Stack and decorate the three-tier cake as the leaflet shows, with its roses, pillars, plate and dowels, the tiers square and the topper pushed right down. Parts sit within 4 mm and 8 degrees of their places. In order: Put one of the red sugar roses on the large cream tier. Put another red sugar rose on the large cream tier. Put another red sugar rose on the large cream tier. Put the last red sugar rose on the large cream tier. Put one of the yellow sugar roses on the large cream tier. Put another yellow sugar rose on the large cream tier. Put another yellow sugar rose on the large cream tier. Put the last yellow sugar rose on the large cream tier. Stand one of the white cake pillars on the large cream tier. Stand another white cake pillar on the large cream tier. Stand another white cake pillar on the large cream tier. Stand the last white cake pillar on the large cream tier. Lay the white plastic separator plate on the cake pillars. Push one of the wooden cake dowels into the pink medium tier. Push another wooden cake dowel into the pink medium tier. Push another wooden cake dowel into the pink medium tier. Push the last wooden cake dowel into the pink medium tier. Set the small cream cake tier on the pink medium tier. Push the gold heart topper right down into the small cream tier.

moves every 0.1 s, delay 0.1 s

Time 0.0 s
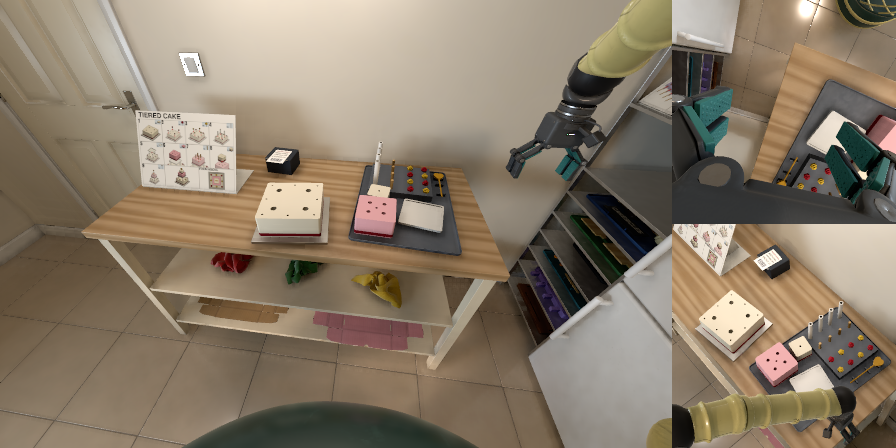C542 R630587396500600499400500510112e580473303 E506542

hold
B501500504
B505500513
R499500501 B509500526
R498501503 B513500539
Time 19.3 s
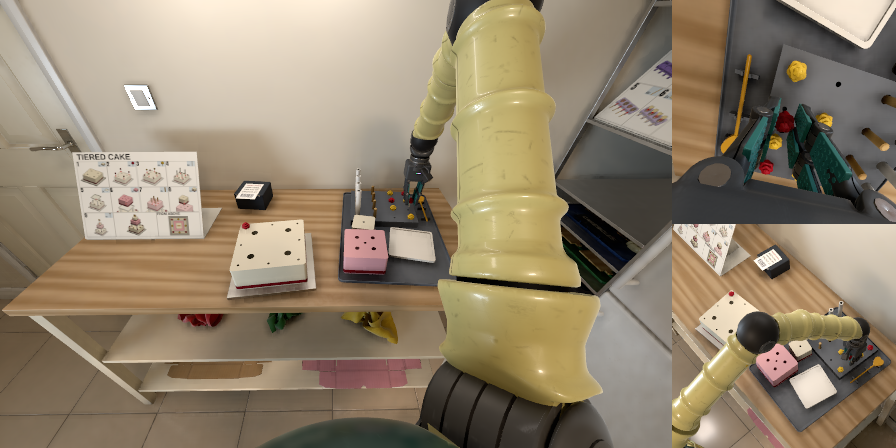C538 R573632460500600501400500506020e556499368 E463538

hold
R501501500
hold
hold
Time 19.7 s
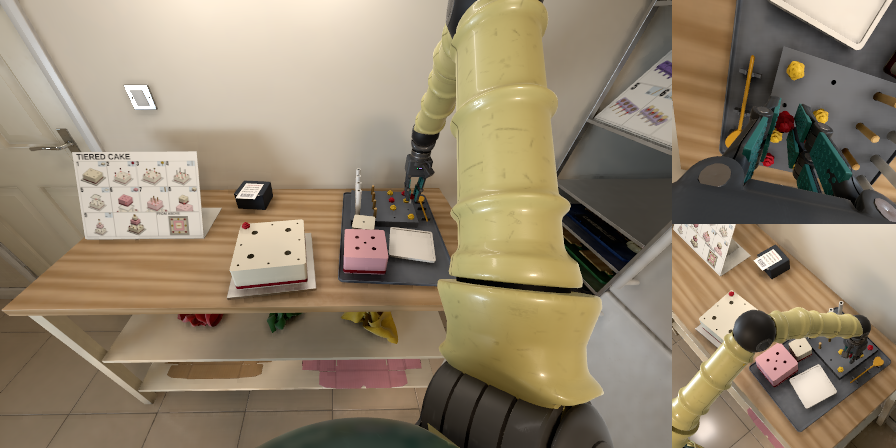C538 R573629459500600500400500506020e555496366 E463538

R499498499
hold
hold
hold
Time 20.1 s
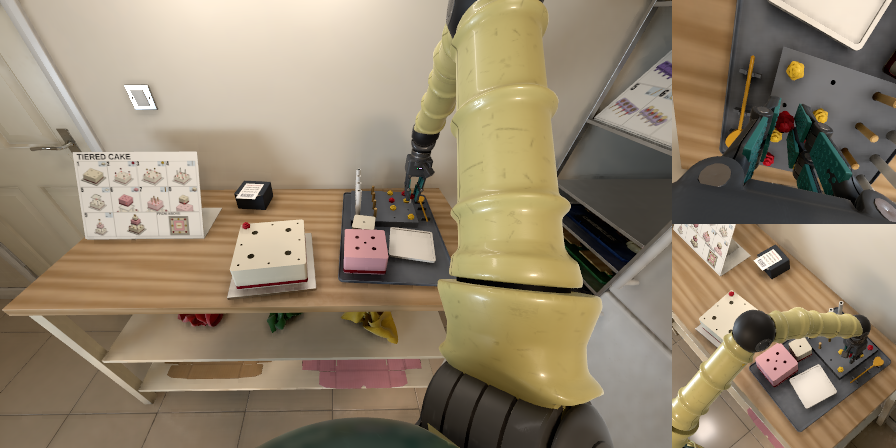C538 R573629460500600500400500506020e555496366 E463538

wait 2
R499498499
hold
R499498499
hold
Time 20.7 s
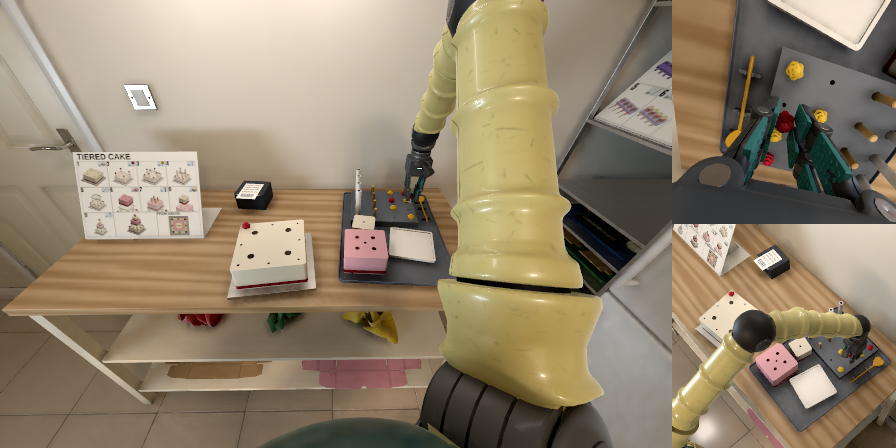C538 R573629459500600500400500506020e555496366 E463538

hold
R490491496
R479482491
R467474486
R458472482
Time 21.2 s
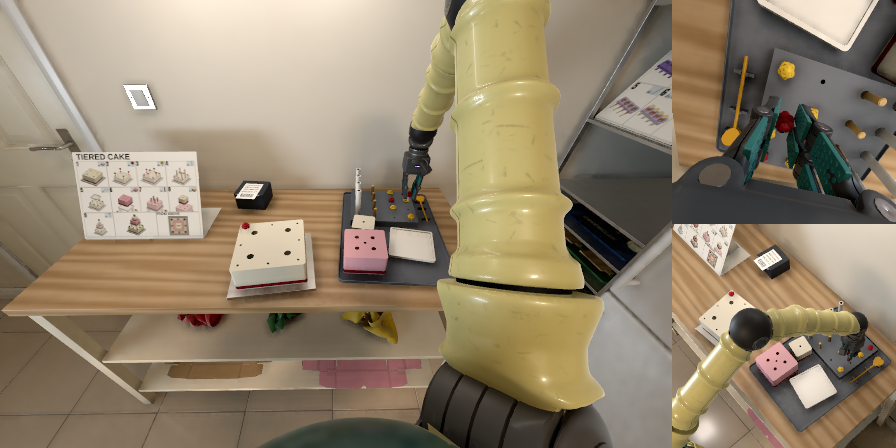C538 R568625458500600501400500506020e551493363 E463538

R453473481
R452478480499500500500
R453483481
R453487482
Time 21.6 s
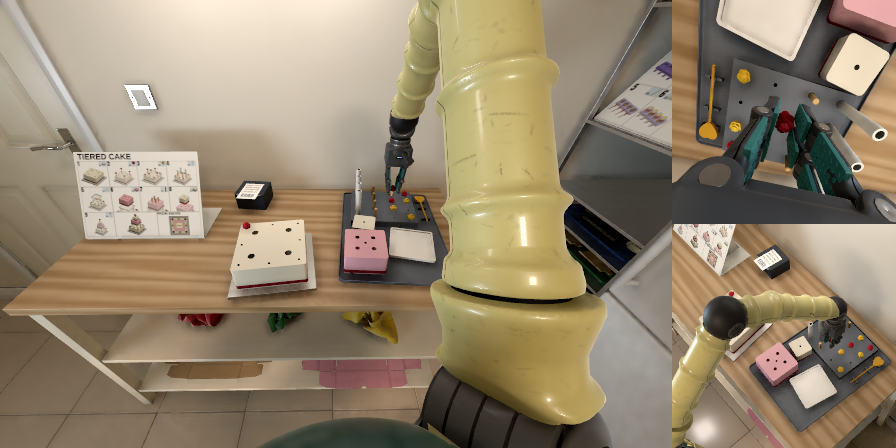C538 R549614450501600501400501506020e540483355 E463538

R451489481
R449489479
R449491479
R450493480
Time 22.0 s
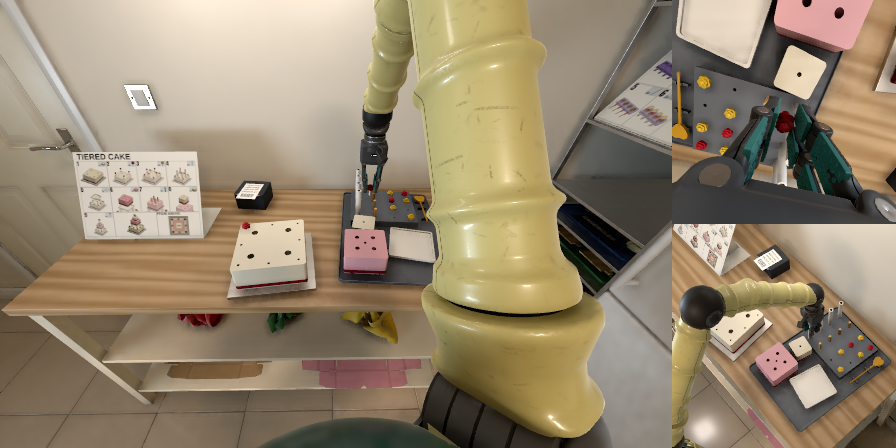C538 R528609441501600500400501506020e527477346 E463538

R450496481
R449497480
R448499479
R449500479
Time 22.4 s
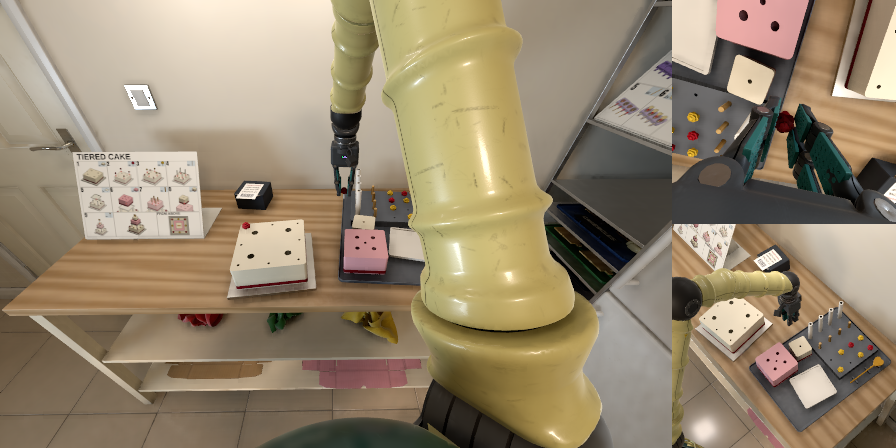C538 R505607432501600500400501506020e513475338 E463538

R450504480
R451507480
R453511481
R458515483
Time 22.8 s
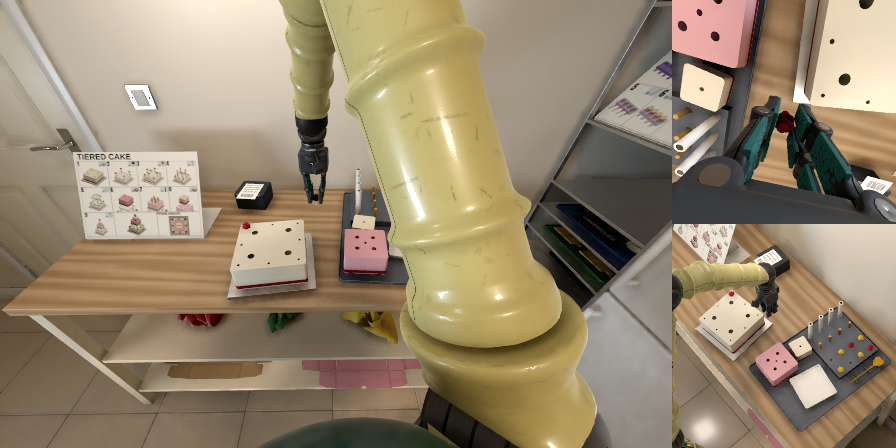C538 R483609423501600500400501506020e500475332 E463538

R472517489
R486517495
R496511498
hold
